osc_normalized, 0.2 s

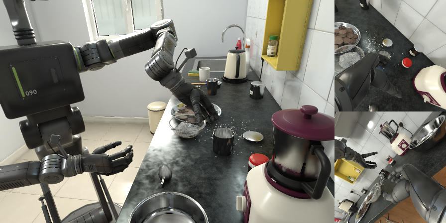R 387 162 1009, -26 97 0, 97 26 0, 42, tips 15 18 124, 21 75 125, 4 75 125, -12 76 121, -28 78 109. L 544 398 1097, 71 -5 -70, 27 -90 34, 96, tips 15 10 124, 21 -103 125, 4 -104 126, -12 -105 122, -27 -100 105. Camera 980 -40 1410, -76 50 -42, 57 82 -6

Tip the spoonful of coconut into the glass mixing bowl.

[0.000, 0.000, 0.000, 0.000, 0.000, 0.000, 0.13, 0.000, 0.000, 0.000, 0.000, 0.000, 0.000, 0.000, 0.000, 0.000, 0.000, 0.000, 0.000, 0.000, 0.000, 0.000, 0.012, 0.063, -0.020, 0.101, 0.131, -0.167, -1.00, 0.000, 0.000, 0.000, 0.000, 0.000, 0.000, 0.000, 0.000, 0.000, 0.000, 0.000, 0.000, 0.000, 0.000, 0.000]
